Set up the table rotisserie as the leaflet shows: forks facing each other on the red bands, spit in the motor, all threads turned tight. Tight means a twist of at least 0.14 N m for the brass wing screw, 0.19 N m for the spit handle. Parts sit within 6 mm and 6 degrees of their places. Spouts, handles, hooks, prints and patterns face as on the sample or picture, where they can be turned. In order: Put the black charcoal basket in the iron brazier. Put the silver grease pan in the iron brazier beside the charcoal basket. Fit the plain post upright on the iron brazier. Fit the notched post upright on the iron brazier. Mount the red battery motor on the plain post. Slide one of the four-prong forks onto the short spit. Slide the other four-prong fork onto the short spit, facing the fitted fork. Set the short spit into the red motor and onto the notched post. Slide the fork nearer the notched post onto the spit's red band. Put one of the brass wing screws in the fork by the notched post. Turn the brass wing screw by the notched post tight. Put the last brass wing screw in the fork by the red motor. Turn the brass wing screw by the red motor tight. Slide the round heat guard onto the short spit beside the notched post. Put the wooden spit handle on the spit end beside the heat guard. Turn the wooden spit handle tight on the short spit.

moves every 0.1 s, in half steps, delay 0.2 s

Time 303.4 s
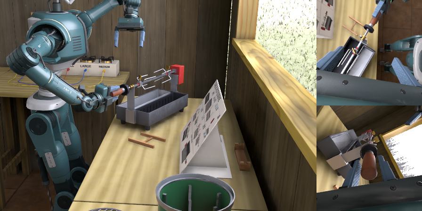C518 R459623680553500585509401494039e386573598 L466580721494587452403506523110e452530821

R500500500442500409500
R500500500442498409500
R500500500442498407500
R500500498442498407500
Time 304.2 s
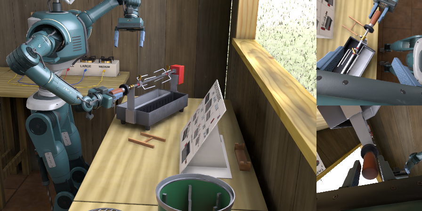C518 R459623680553500585416491553039e386573598 L466580721494587452403506523110e452530821

R500500500442498407500
R500500500442498409500
R500500500444500409500
R500500500444500407500
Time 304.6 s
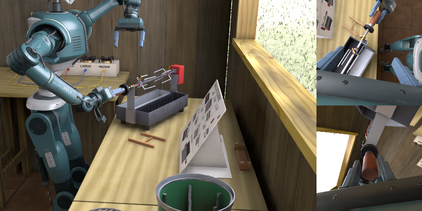C518 R459623680553500585435565540039e386573598 L466580721494587452403506523110e452530821

R500500500442500407500
R500500500442500409500
R500500500442498409500
R500500500442498409500
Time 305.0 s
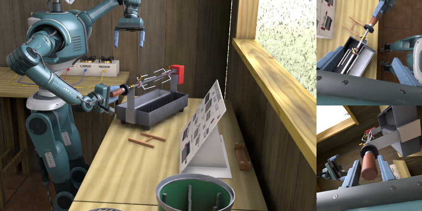C518 R459623680553500585486599509039e386573598 L466580721494587452403506523110e452530821

R500500500442500407500
R500500500442500407500
R500500500442498409500
R500500500442498409500
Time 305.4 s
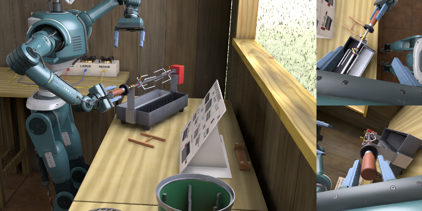C518 R459623680553500585549581469039e386573598 L466580721494587452403506523110e452530821

R500500500442500407500
R500500500448500413500
R500500502467498445500
R500500500486500480500
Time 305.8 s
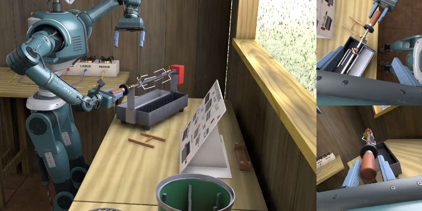C518 R459623680554500584583515447039e386573598 L466580721494587452403506523110e452530821

hold
hold
R500502500500500500461
hold
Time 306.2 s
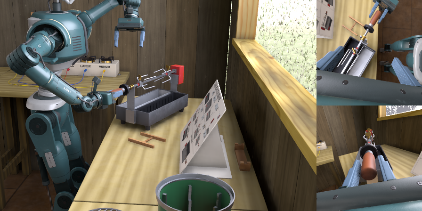C518 R459623680554500584584487447039e386573598 L466580721494587452403506523110e452530821

R500500500
hold
hold
hold
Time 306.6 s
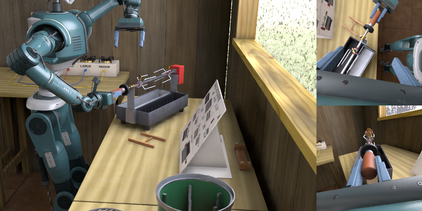C518 R459623680554500584584486447027e386573598 L466580721494587452403506523110e452530821

R500500500523500539500
R500500500548500575500
R500500500558500591500
R500498500558500591500
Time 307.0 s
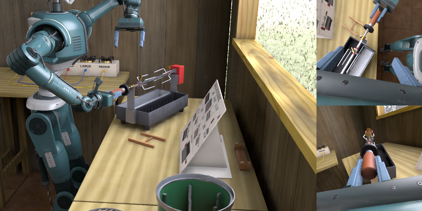C518 R459623680554500584584508447027e386573598 L466580721494587452403506523110e452530821

R500500500558502591500
R500500500558502593500
R500500500558502593500
R502500500556502593500
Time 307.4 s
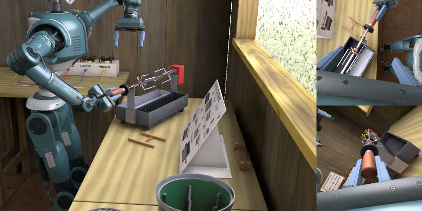C518 R459623680553500585555576466027e386573599 L466580721494587452403506523110e452530821

R502500498556502593500
R502500498556502593500
R500502500556502593500
R500502500556502593500
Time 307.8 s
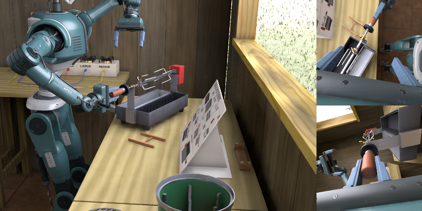C518 R459623680553499585492600505027e386573598 L466580721494587452403506523110e452530821

R500502500556502593500
R502502498556500593500
R500502498556500595500
R500502500556500595500
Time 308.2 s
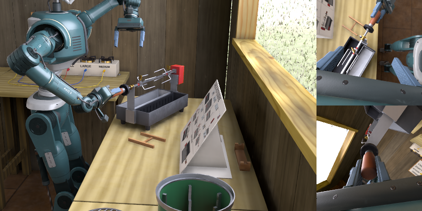C518 R459622680553499585435563542027e386573598 L466580721494587452403506523110e452530821

R500502500554500593500
R500502500554500593500
R500502500556500593500
R500502500556500595500
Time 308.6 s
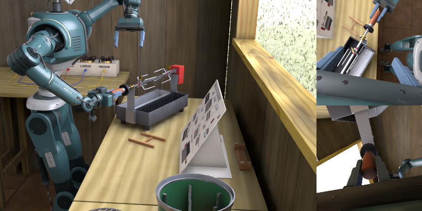C518 R459622680553499585416490553027e386573598 L466580721494587452403506523110e452530821

R500502500556500593500
R498502500556500593500
R498502500556500593500
R500502500558500593500
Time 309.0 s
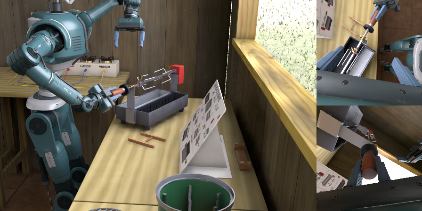C518 R459623680554499584447422533027e386573598 L466580721494587452403506523110e452530821

R500502500556500593500
R500500500556500593500
R498500500558500593500
R500500500556500593500
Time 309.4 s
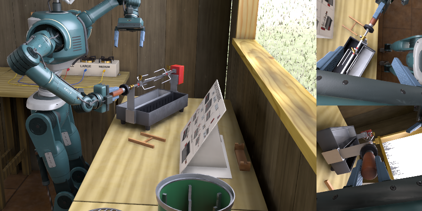C518 R459623680554499584502400498027e386573598 L466580721494587452403506523110e452530821

R500500500556500593500
R500500500552500587500
R500500500533500557500
R500500500511500522500
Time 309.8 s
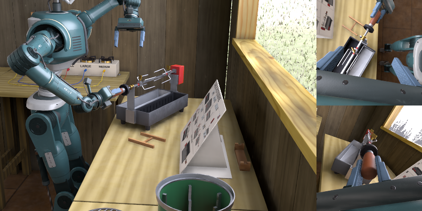C518 R459623680554499584562432461027e386573598 L466580721494587452403506523110e452530821

hold
hold
R498500500498500500512
hold
